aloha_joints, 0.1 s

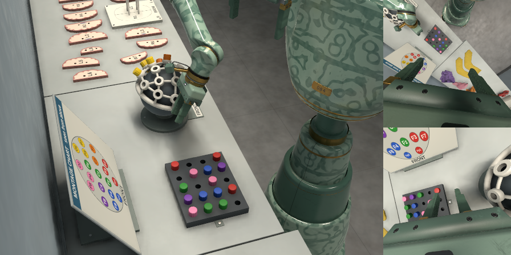R joints 70 63 -113 120 47 -74 -43, 387 -323 979, 43 -15 -89, -53 -84 -12, 37. L joints 130 -6 -102 63 -88 116 -152, 405 -74 1413, 0 0 -100, 0 100 0, 110. Torso joints 509. Base. Camera 1180 427 1959, -55 -48 -69, -67 74 2
[2.275, -0.106, -1.774, 1.104, -1.530, 2.031, -2.651, 1.00, 1.229, 1.096, -1.973, 2.087, 0.818, -1.289, -0.749, 0.34, 0.509, 0.000, 0.000, 0.000]

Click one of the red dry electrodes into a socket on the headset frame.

[2.275, -0.106, -1.774, 1.104, -1.530, 2.031, -2.650, 1.00, 1.192, 0.911, -2.003, 1.908, 0.772, -1.268, -0.818, 0.34, 0.509, 0.000, 0.000, 0.000]
